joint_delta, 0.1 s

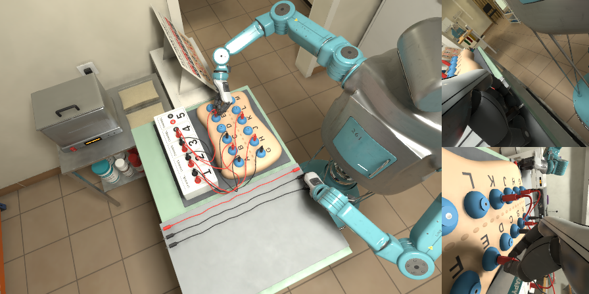R joints 95 93 -104 91 143 -53 -131, 446 -472 954, 60 3 -80, -2 100 2, 0, tips 14 38 124, 16 58 125, 7 46 63. L joints 50 25 -68 113 71 -72 -34, 311 -13 854, 0 0 -100, 32 95 0, 10, tips 17 -28 106, 18 -63 107, 6 -44 73. Torso joints 303. Base. Camera 757 87 1896, -22 -39 -89, -83 56 -3

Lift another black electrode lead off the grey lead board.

R498497497497500501497500t501503499i501497499m500500500 L500499500499500500500490t501493497i502508496m500500497 B500500500
